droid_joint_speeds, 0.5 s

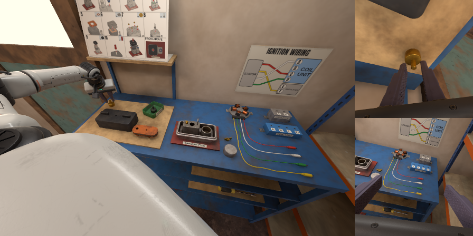R joints 24 65 33 141 -82 88 17, 382 -254 358, 73 47 -50, 57 -82 5, 128. L joints 84 101 -97 78 -108 57 -132, 323 798 55, 21 43 -88, -90 44 0, 28. Torso joints 369. Base. Head 42 43. Camera 132 56 494, 54 49 -68, 67 -74 0

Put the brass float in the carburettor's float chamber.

[0.00, -0.01, 0.01, 0.00, 0.00, 0.01, 0.00, 0.00, 0.01, 0.03, 0.06, 0.05, -0.01, 0.06, -0.02, 0.94, 0.000, 0.000, 0.000, 0.000, 0.00, 0.00]
